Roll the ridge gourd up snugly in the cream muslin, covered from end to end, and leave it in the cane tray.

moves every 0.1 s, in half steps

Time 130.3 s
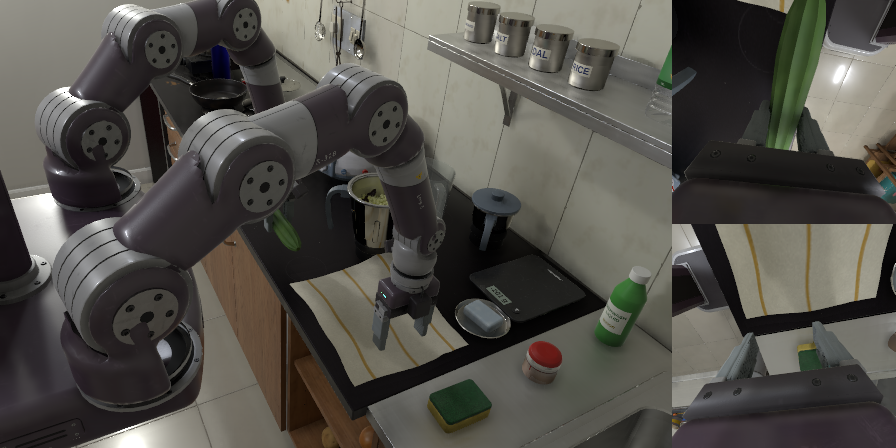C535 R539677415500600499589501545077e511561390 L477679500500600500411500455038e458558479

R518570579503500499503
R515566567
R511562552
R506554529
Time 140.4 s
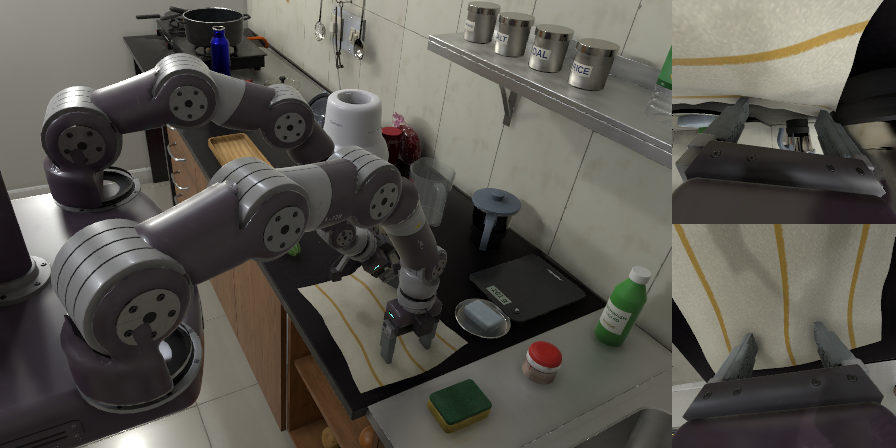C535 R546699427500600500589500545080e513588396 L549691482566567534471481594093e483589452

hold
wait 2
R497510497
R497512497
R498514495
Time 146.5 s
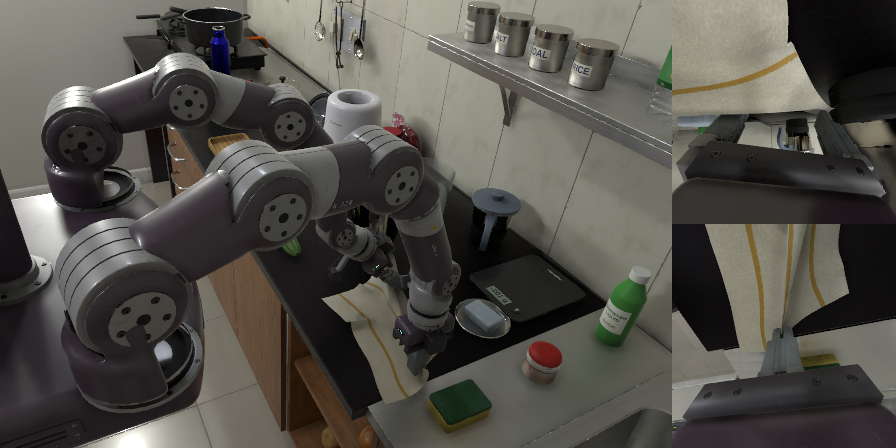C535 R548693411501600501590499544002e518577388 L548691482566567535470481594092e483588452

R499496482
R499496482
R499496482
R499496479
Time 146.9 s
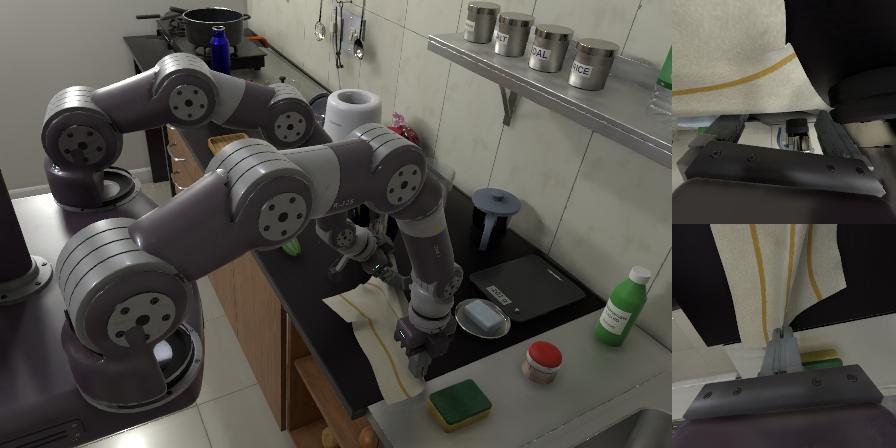C535 R549693409501600501590499544002e518576387 L548691482566567535470481594092e483588452

R500496480
R499496482
R499496482
R499496482
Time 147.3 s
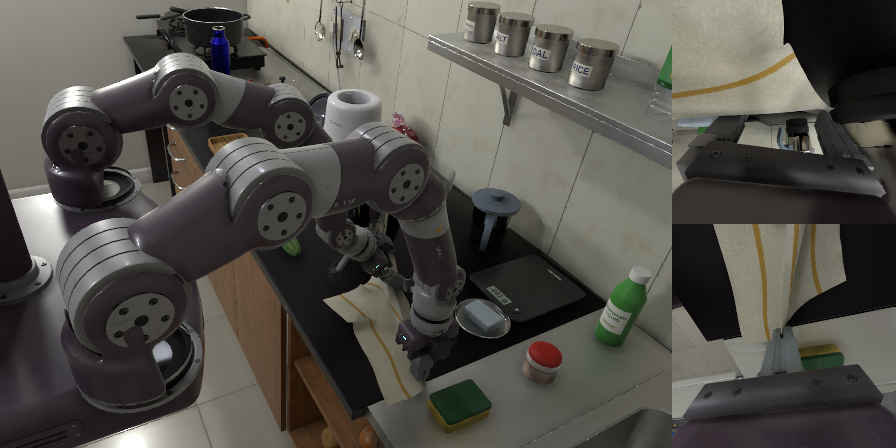C535 R549692407501600501590499544002e519574385 L548691482566567535470481594092e483588452

R498496486
hold
hold
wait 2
R497506503
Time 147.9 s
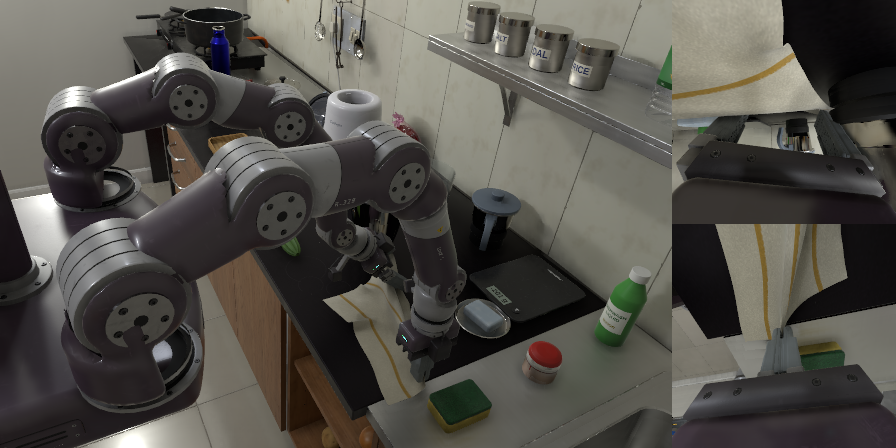C535 R549692406501600501590499544002e519574385 L548691482566567535470481594092e483588452

R495514515
R494518523
R493516525
R493514525500498500500
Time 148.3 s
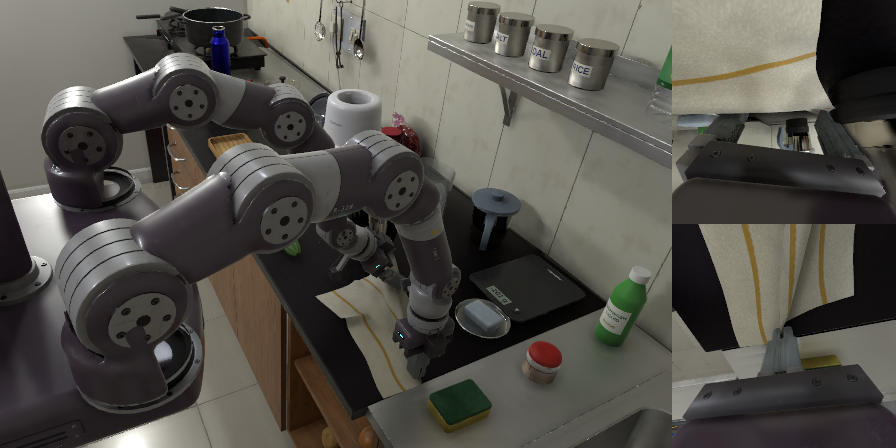C535 R548695411500600500590500544002e518578388 L549690482566567535470480594093e483588452

R494514526
R494512526
R494510523
R496508522
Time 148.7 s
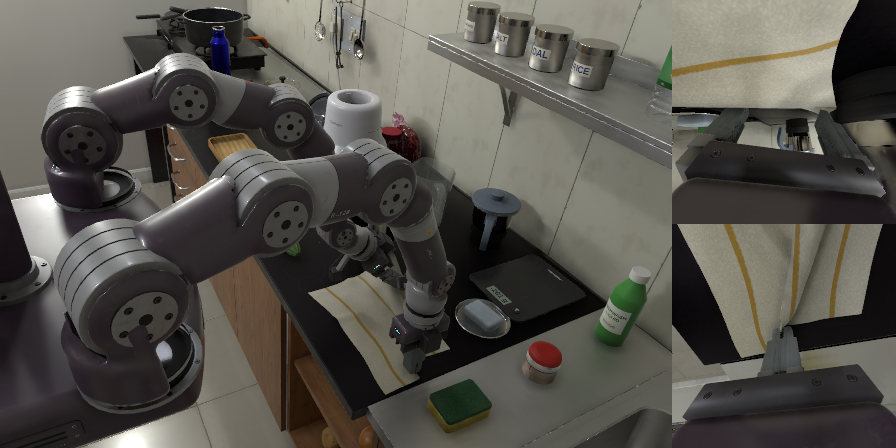C535 R547698416500600500589500545002e517582391 L549690482566567535471481594093e483589452

R496506522500500500540
R496504514500500500540
R497500505501500498540
R498498499501500498522
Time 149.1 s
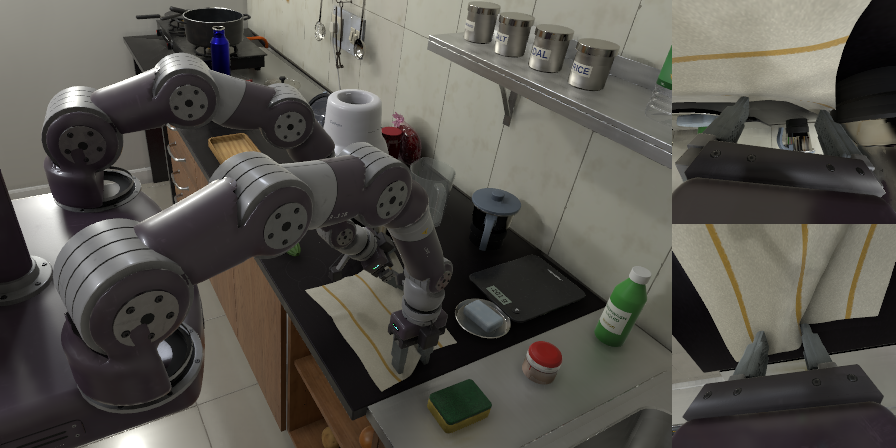C535 R547699419500600500589500545059e516584392 L549691482566567534471481594093e483589452

hold
hold
R498496499
R497484501
R497470505
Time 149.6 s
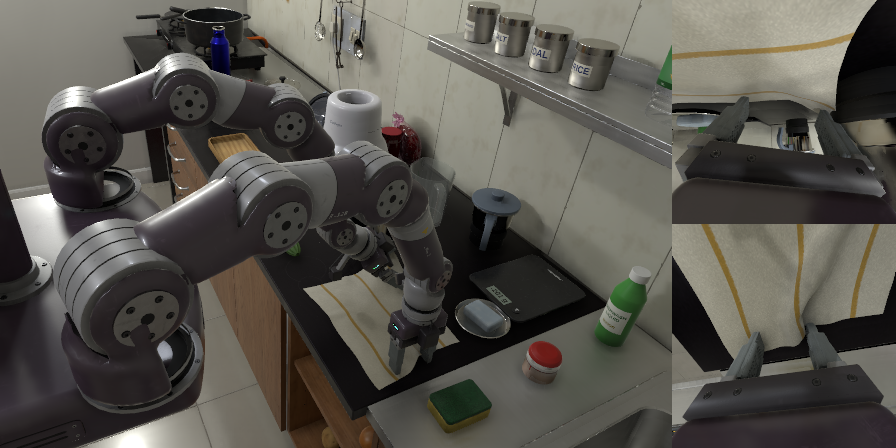C535 R547698419500600500589500545060e515583392 L549691482566567534471481594093e483589452

R495466520
R493472534
R492480540
R491486538
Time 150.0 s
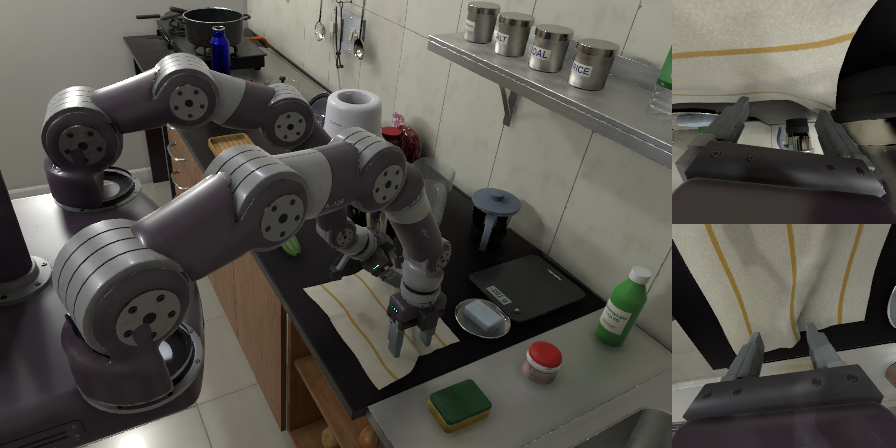C535 R546692425500600500589500545060e513580395 L549690482566567534471481594093e483589452

R494492523
hold
hold
hold
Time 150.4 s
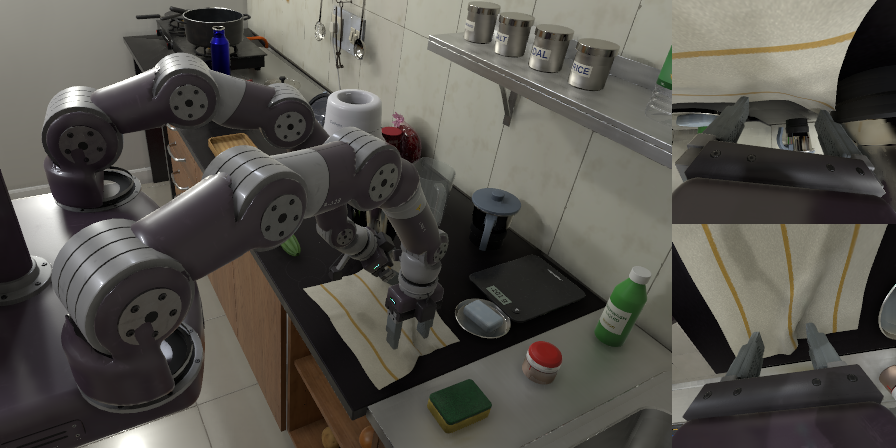C535 R546692428500600500589500545060e512581396 L549690482566567534471481594093e483589452

R498498499500492500500
R500498500500482500500
R501498503500472500500
R501498503500466500497
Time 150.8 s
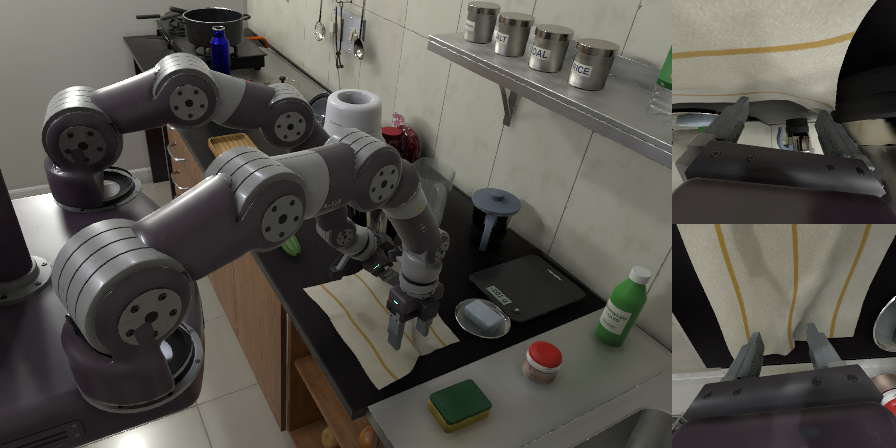C535 R546692429500600500582500558060e512581396 L549690482566567534471481594093e483589452

R499498502500464500500
R499498502500462500500
R501496503500462500500
R501496503500464500500
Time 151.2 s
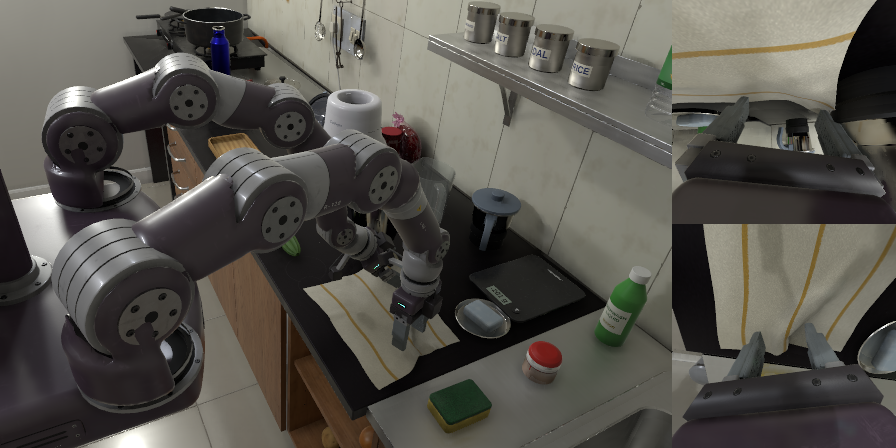C535 R547691429500600500563500578057e512582396 L549690482566567534471481594093e483589452

R502498501500464500500
R499498502500464500497
R499498506500464500500
R499500511500464500500
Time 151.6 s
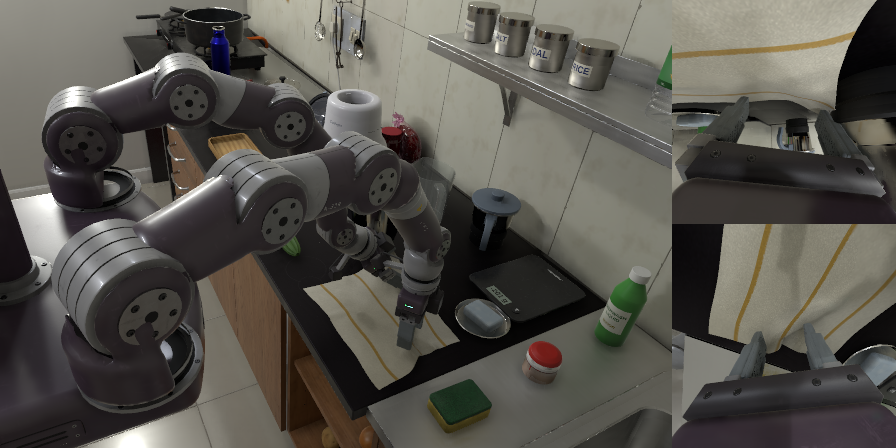C535 R547692430500600500540500591054e512583396 L549690482566567534471481594093e483588452

R499502517500462500500
R496502522500464500500
R496500527500464500500
R497502525500464500497
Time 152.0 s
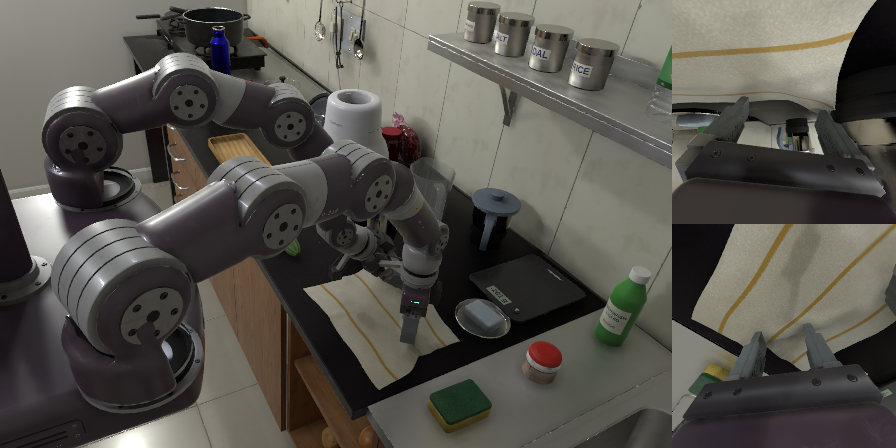C535 R547692435500600500514500599054e511587398 L549690482566567534471481594093e483588452

R497504525500464500500
R499502526501464498500
R497504521501466498500
R499506517500470500500
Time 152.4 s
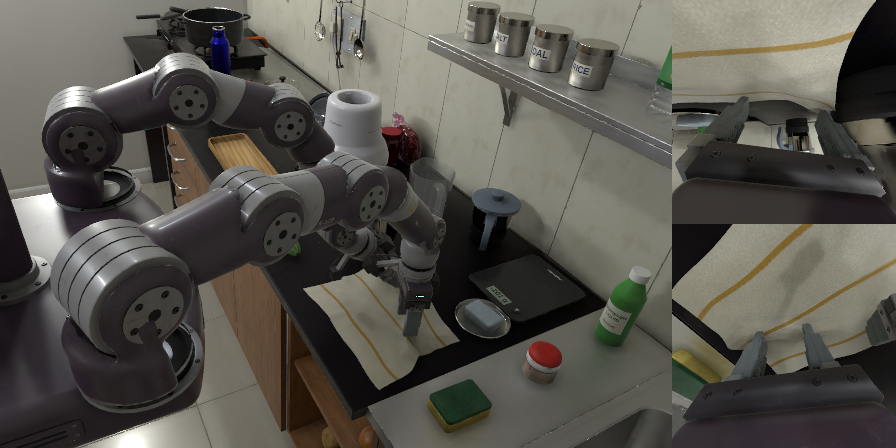C535 R547693440500600500492500600051e510592400 L549690482566567534471481594093e483588452

R497510512500482500500
R497514507500492500500
R498520504
R498522499
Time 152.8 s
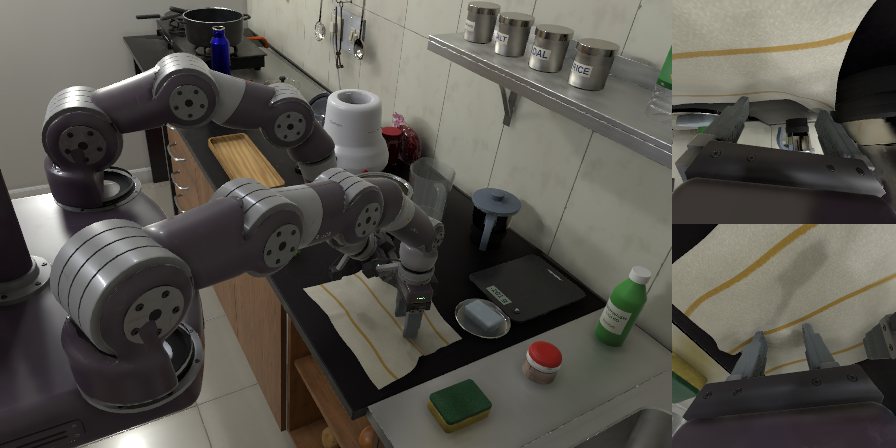C535 R547697442499600499483501599051e509599400 L549690482566567534471481594093e483588452

R496514498
hold
hold
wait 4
R498496499
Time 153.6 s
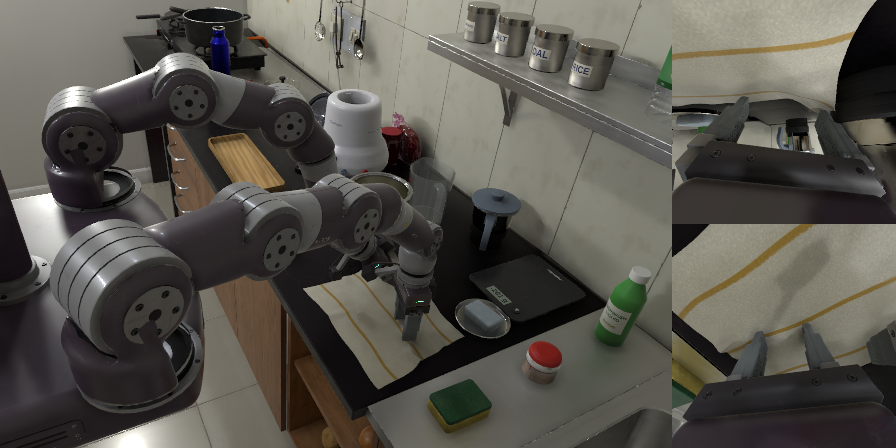C535 R547699442500600500483500599051e509601400 L549690482566567534471481594093e483588452

hold
R498498499
hold
hold
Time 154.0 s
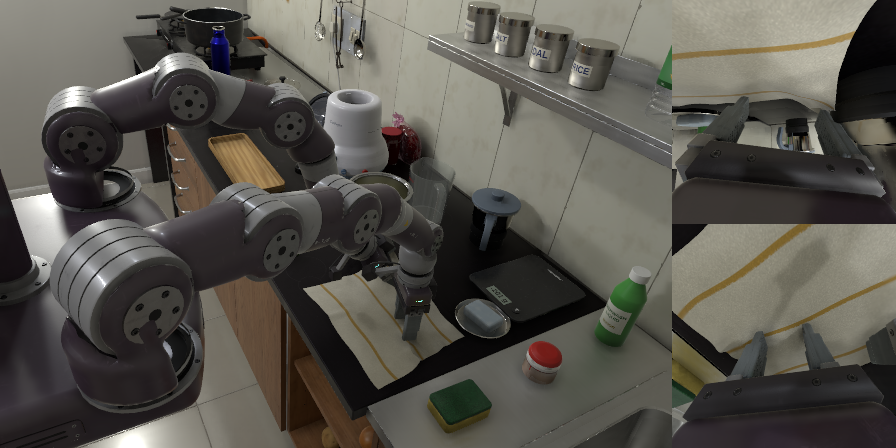C535 R547699442500600500483500599051e508601400 L549690482566567534471481594093e483588452

R496500498
R496506498
R498510499
R497512497500500500497
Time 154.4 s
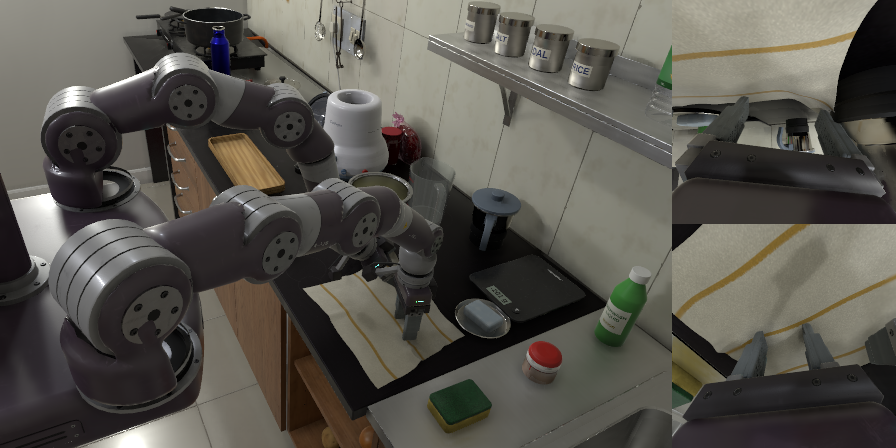C535 R547699443500600500483500599050e508603400 L549690482566567534471481594093e483589452

R496510494500500500490
R496508494498500499490
R496508494498500499490
hold
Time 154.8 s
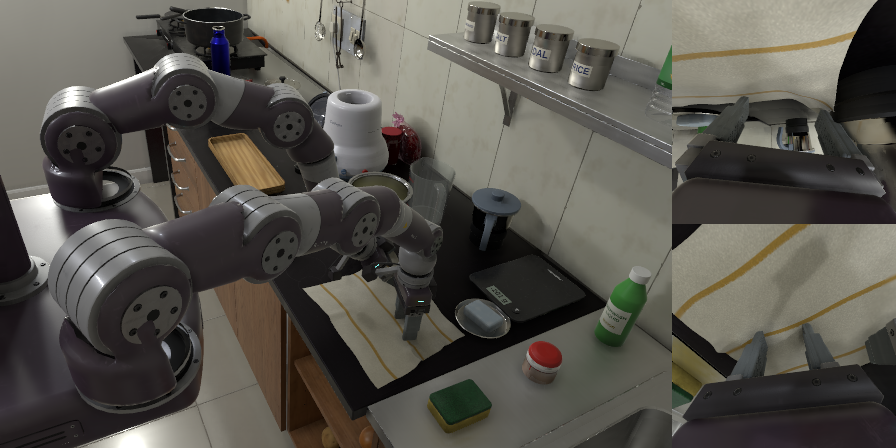C535 R547699443500600500483500599050e508602400 L549690482566567535471481594093e483589452

hold
R495506496500500500490
R495506496500500500490
R495506496498500499490
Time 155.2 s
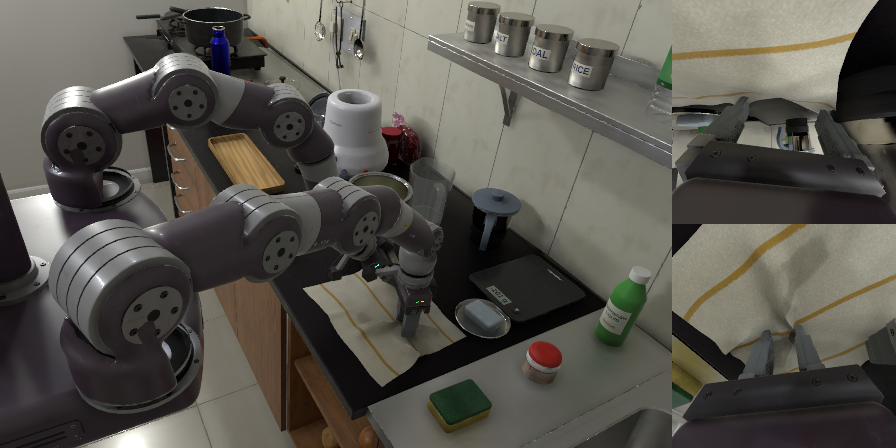C535 R547699443500600501483499599031e509602400 L549690482566567535471481594093e483589452

R495508496498500499490
R495508496500500500490
R496508494500500500490
R496506494499500502494
